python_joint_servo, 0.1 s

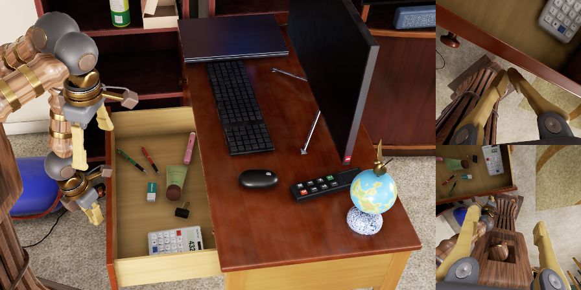R joints 138 -3 72 59 140 99 -121, 428 46 445, 0 0 -100, 0 -100 0, 100. L joints 135 -3 27 135 74 29 13, 338 137 76, 22 12 -97, 91 -38 16, 0. Torso joints 211. Camera 871 -645 1208, -19 69 -70, 96 28 2
right.servo_j([2.414, -0.059, 1.249, 1.033, 2.449, 1.731, -2.117])
right.gripper.move(0.100)
left.servo_j([2.359, -0.049, 0.475, 2.350, 1.300, 0.508, 0.230])
left.gripper.move(0.000)
torso.move(0.211)

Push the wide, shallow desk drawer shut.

left.servo_j([2.359, -0.037, 0.437, 2.315, 1.323, 0.478, 0.164])
